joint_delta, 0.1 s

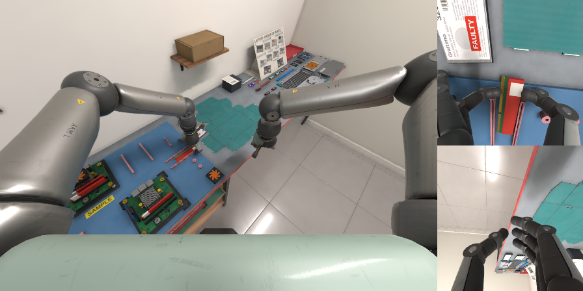R joints 104 31 -122 114 -72 -22 112, 539 -212 130, 36 -21 -91, 50 86 0, 5, tips 0 -12 145, 23 10 146, 0 11 147, -23 11 146. L joints 93 13 -132 74 -51 11 -160, 600 143 10, 3 3 -100, -70 -71 -4, 30, tips 0 27 129, 23 -101 131, 0 -21 130, -23 -99 132. Torso joints 775. Base. Head 0 54. Camera 129 -1 691, 58 0 -81, 0 -100 0

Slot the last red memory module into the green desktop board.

R500500500501500500501501t500500500i500500500m500500500r500500500 L507503502508496500503485t500496499i500504504m500505498r500499499 B500500500
